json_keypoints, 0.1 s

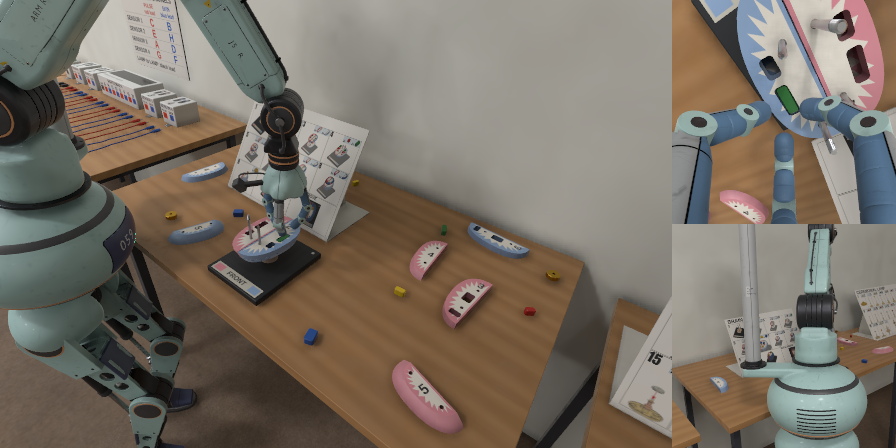R 445 -43 122, -3 2 -100, 28 96 1, 28, tips 0 -21 146, 21 12 147, -17 10 146. Base. Camera 446 -705 598, 14 80 -58, 99 -14 4
{"arm": {"points": [448.3, -44.7, 242.4, 438.5, -65.5, 122.2, 451.8, -19.9, 122.6], "thumb": [0.0, -20.9, 145.9], "index": [21.3, 11.5, 146.7], "middle": [-17.4, 10.2, 145.7]}, "base": [0.0, 0.0, 0.000]}

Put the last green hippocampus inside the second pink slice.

{"arm": {"points": [448.6, -44.6, 281.3, 438.3, -66.1, 161.1, 452.1, -19.1, 161.5], "thumb": [0.0, -21.8, 146.0], "index": [19.7, 11.2, 146.7], "middle": [-19.3, 11.5, 146.2]}, "base": [-0.1, 0.0, 0.000]}
